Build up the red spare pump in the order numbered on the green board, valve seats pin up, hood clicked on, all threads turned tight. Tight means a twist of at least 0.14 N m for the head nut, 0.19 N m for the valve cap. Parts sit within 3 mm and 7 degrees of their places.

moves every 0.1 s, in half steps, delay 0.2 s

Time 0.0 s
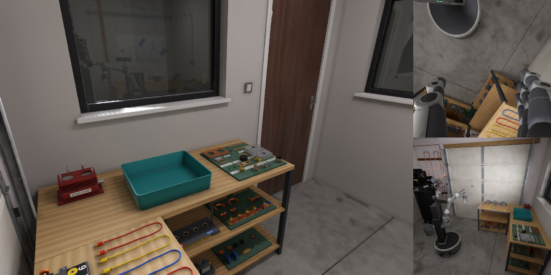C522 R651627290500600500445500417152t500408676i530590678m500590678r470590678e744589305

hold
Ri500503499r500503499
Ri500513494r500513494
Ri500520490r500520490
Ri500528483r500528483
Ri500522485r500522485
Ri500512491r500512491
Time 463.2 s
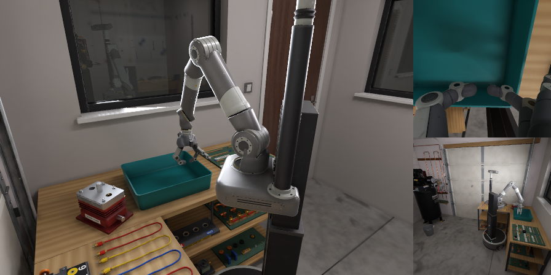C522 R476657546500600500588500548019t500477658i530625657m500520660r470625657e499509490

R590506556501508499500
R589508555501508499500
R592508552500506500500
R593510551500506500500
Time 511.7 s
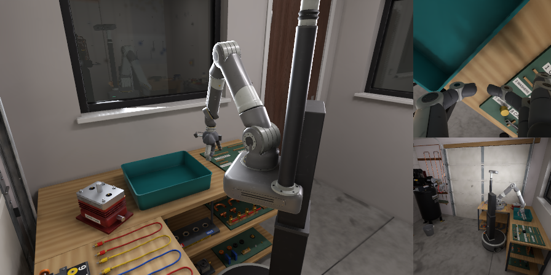C522 R509663571500600499529501596019t500477658i530615665m500520660r470625657e523513515

R578534549i500505496
R571530544500502500500i500505496
R560526535i500505496
R545520527503502500500i500503497
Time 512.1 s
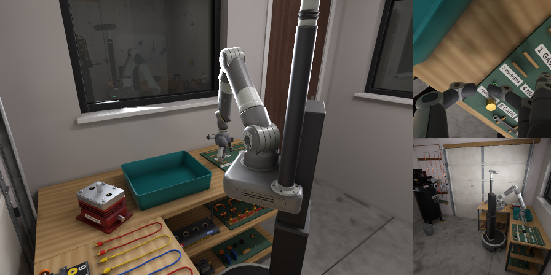C522 R527670583500600499529501596019t500477658i530619662m500520660r470625657e530520527

R529510517
R511502506
hold
hold
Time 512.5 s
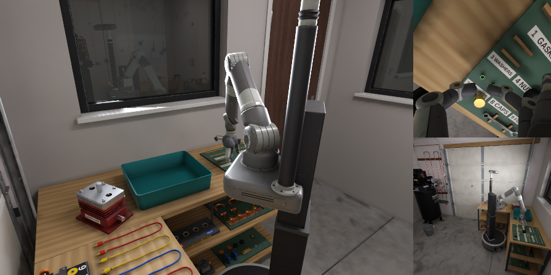C522 R538675589500600500531500595019t500477658i530624658m500520660r470625657e536524533

hold
R500500500
hold
R499500501
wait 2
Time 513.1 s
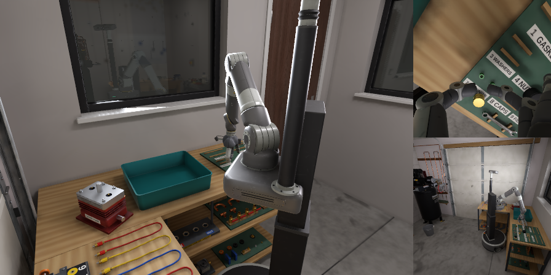C522 R538675589500600500531500595019t500477658i530624657m500520660r470625657e536524533

hold
R499526499
R499552499
R499554499
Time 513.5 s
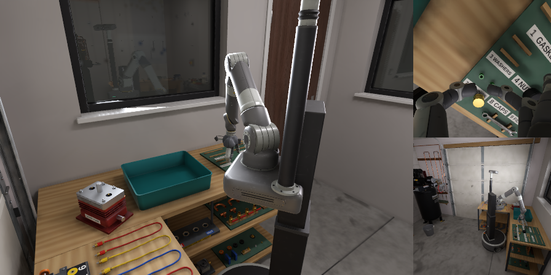C522 R538675589500600500531500595019t500477658i530624657m500520660r470625657e536524533

R501544499
R503530500
R501518501
R500510500
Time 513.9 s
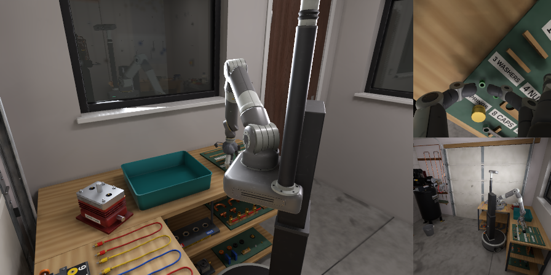C522 R538687589500600500531500595019t500477658i530624657m500520660r470625657e535531539

hold
hold
Rt500504500m500495500
Rt500505500
Rt500505500m500494500
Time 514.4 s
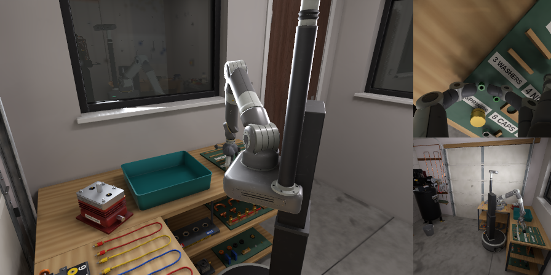C522 R538688589500600500531500595019t500477658i530624657m500520660r470625657e536533541

Rt500504500m500494500
Rt500504500m500494500
Rt500499499m500498498
Rt500501498i500496504m500496497r500496504
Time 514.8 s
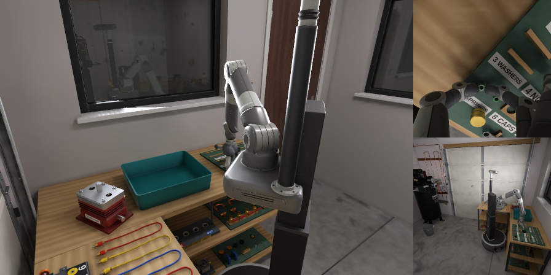C522 R538688589500600500531500595008t500482658i530624657m500514661r470625657e536533541

Ri500493506m500496496r500493506
Rt500503498i500493506m500496498r500493506
Rt500503499i500492506r500492506
Ri500492506r500492506
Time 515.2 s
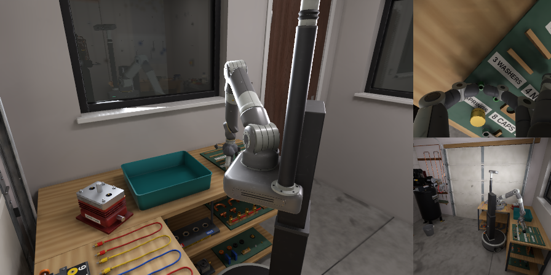C522 R538688589500600500531500595007t500482658i530621660m500512659r470622660e536533541

Ri500492506r500492506
Ri500492505r500492505
R500500500
R500494500i500496502r500496503
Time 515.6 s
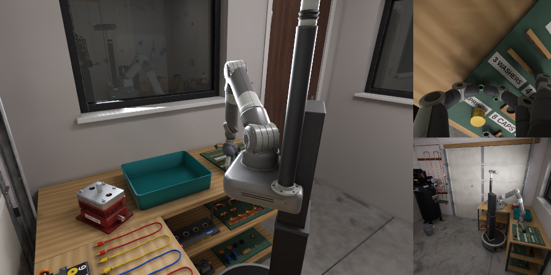C522 R538688589500600500531500595007t500482658i530612667m500512660r470612667e536533541

R499486499i500494503r500495503
R499476499
R495468497i500494503r500499500
R480460486499502499500t500503498r500499500e492468473
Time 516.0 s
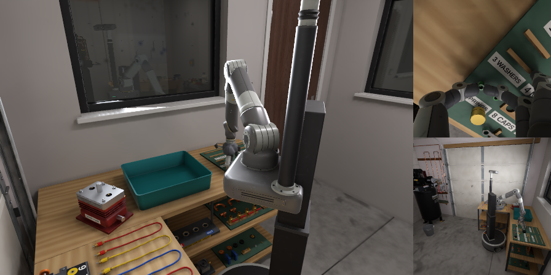C522 R538687589500600500531500595006t500482658i530606671m500512660r470606671e536532540

R459452469499504499500e480460459
R439448455500504500500r500497501e464454447
R425446446500506500500e457454439
R421448444500506500500
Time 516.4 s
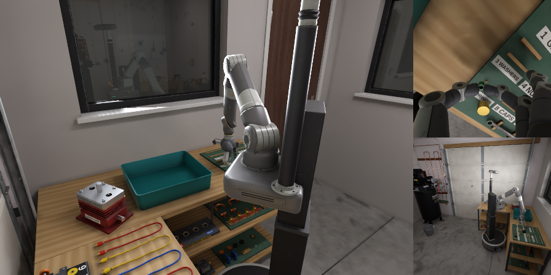C522 R533678586500600500532500595006t500482658i530601673m500512660r470603673e533525533

R421448444497506500500
R423448443497506500500
R423450443500506500500
R420460443500506500500
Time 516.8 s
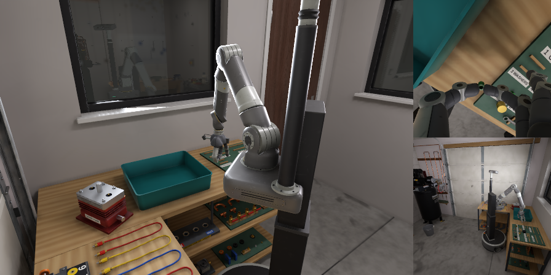C522 R516666573500600500537500593006t500482658i530600673m500512660r470600673e525515519

R416470438497506500500
R415480437497508500500
R413486435500508500500
R413490432500506500500
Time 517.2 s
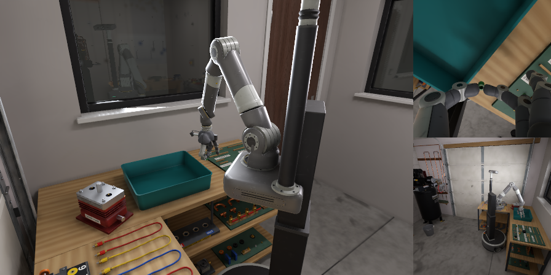C522 R498657560500600500541500591006t500482658i530600673m500512660r470600673e518508504

R413492432499506501500
R413494432499506501500
R415492434500508500500
R415492434500508500500
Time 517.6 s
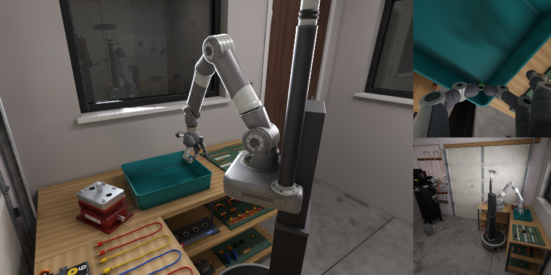C522 R478654545500600500547500589006t500482658i530600673m500512660r470600673e512507494

R413492432499506501500
R416494430499506501500
R416492433499506501500
R418492431500506500500
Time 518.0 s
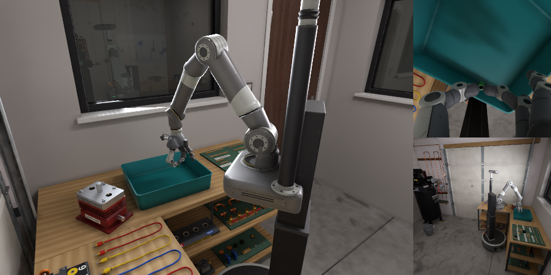C522 R459652530500600500552500586006t500482658i530600673m500512660r470600673e505508484

R416492430500508500500
R416494430499508501500
R416492430499506501500
R419492430500506500500e473520470
